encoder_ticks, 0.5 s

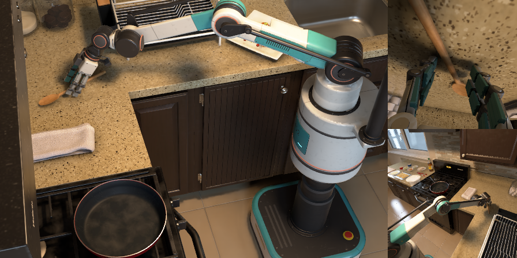R joints 25 74 113 15 59 -28, 947 -371 943, 56 -2 -83, 3 100 0, 60. Torso joints 182. Camera 892 1272 2446, -17 -65 -74, -97 25 1
2336,2886,3336,2223,2715,1730,60,182

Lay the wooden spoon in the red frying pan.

2303,2875,3333,2185,2737,1780,26,182
